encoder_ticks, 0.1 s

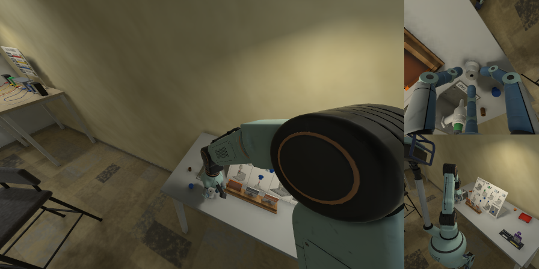R joints -30 23 112 -7 38 -57, 377 229 56, 0 0 -100, -5 100 0, 40, tips 0 -28 146, 24 14 147, -24 14 147. Torso joints 267. Base. Camera 57 223 666, 76 11 -65, 15 -99 0
1703,2310,3319,1969,2482,1395,40,0,-28,146,24,14,147,-24,14,147,267,0,0,2048

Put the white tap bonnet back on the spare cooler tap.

1705,2327,3323,1966,2460,1398,40,0,-28,146,24,14,147,-24,14,147,267,0,0,2048
